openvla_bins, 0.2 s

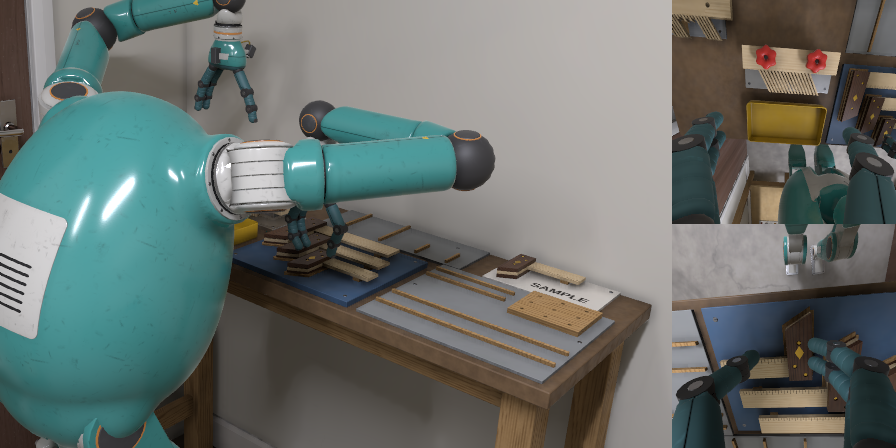R -36 40 1598, -3 95 30, -76 -22 61, 53, tips 0 -36 145, 12 34 146, -12 35 146. L -231 -243 1819, -6 94 34, 79 25 -56, 126, tips 0 75 145, 12 -74 147, -12 -74 147. Base. Camera 640, 5 -94 -34

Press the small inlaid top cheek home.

135 127 124 123 128 122 126 128 125 128 128 131 128 128 131 128 128 128 128 128 128 128 255 128 128 128 128 128 128 128 128 128 128 128 128
